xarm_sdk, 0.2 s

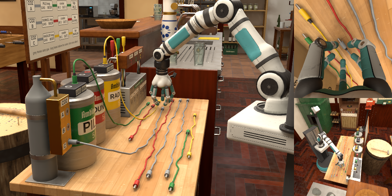R 642 -85 53, 5 -10 -99, -44 89 -11, 49, tips 0 -33 147, 31 -10 147, 19 26 147, -19 26 147, -31 -10 147. Base. Camera -281 1355 547, 56 -79 -27, -82 -58 0
arm.set_servo_cartesian([641.7, -85.3, 53.1, -173.4, 0.0, -153.5])
arm.set_gripper_position(262)
arm.move_thumb(0.0, -32.6, 146.6)
arm.move_index(31.2, -10.2, 146.8)
arm.move_middle(18.9, 26.1, 146.8)
arm.move_ring(-19.1, 26.0, 146.9)
arm.move_little(-30.6, -10.2, 147.0)
base.move(0.0, 0.0, 0.0)

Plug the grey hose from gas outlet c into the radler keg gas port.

arm.set_servo_cartesian([638.7, -86.5, 33.8, -173.4, 0.0, -153.6])
arm.set_gripper_position(264)
arm.move_thumb(0.0, -33.3, 146.6)
arm.move_index(31.2, -10.3, 146.8)
arm.move_middle(18.9, 26.2, 146.8)
arm.move_ring(-18.7, 25.6, 146.8)
arm.move_little(-30.7, -10.4, 147.0)
base.move(0.0, -0.1, 0.0)
